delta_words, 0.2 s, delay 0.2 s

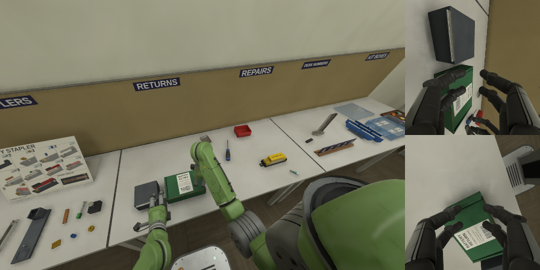R -6 689 346, -2 100 2, -17 2 -99, 38, tips 18 -27 147, 18 27 147, -18 27 147, -18 -27 146. L -204 668 242, -25 47 85, -13 -88 45, 25, tips 18 21 147, 18 -21 147, -18 -20 146, -18 21 147. Base. Camera 807, 0 71 71, 100 0 0

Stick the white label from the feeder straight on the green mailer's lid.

R right 55 up 7 away 16 tipaway 0 open 1t500500500i500501500m500501500r500499500 L right 0 close 1t500500500i500500500m500500500r500500500 B500500500
